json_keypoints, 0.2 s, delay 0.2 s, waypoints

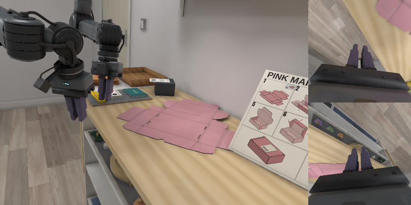R 486 -55 142, -11 17 -98, -84 -54 0, 13. L 399 86 142, 11 -18 -98, 85 53 0, 13. Base. Camera 1040 -324 402, -66 67 -34, 70 72 6
{"right": {"points": [498.4, -75.8, 259.9, 499.4, -46.6, 142.4, 471.8, -64.2, 142.4]}, "left": {"points": [385.1, 106.9, 259.6, 412.7, 94.2, 142.3, 384.7, 76.8, 142.3]}, "base": [0.0, 0.0, 0.000]}

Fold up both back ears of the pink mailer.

{"right": {"points": [497.7, -75.0, 259.6, 498.8, -45.6, 142.2, 471.1, -63.2, 142.1]}, "left": {"points": [385.3, 107.0, 260.1, 412.8, 94.6, 142.8, 384.8, 77.1, 142.7]}, "base": [61.7, -42.8, 0.221]}
